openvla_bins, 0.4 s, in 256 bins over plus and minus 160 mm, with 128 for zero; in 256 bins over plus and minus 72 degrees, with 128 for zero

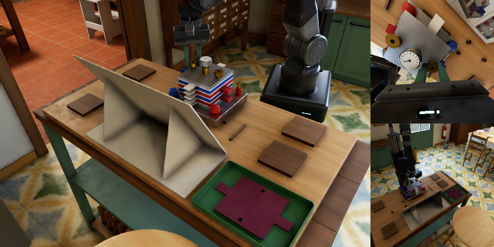R 26 -204 1018, 6 78 62, -100 7 1, 27. Base. Camera 645, -6 -78 -62

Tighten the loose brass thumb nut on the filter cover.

128 128 128 133 196 182 0 128 128 128
